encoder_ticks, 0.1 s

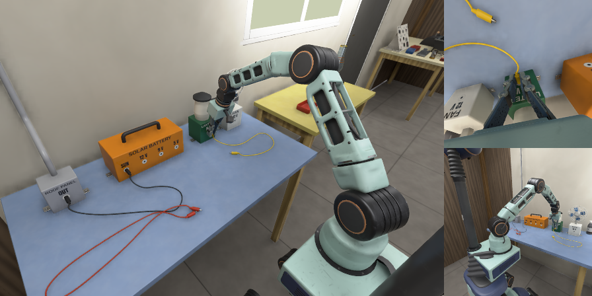R joints 19 47 15 77 -11 39 -5, 703 -93 65, 32 2 -95, -4 100 0, 11. Torso joints 237. Base. Camera -8 479 680, 59 -53 -61, -64 -77 6
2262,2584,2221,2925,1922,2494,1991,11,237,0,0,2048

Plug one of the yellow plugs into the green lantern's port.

2257,2599,2221,2905,1921,2460,1993,0,237,0,0,2048
